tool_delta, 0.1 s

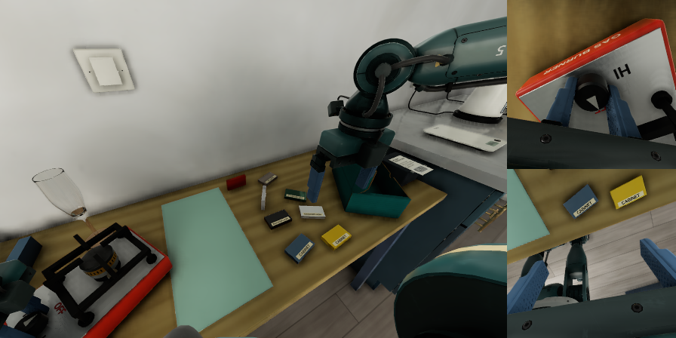R 169 232 269, 0 100 0, 94 0 33, 110. L -406 418 105, 1 100 1, -33 -1 94, 34. Base. Camera 491, 0 57 82, 100 0 0

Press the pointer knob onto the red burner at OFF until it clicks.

R500500500 L501500497500500500466 B500500500
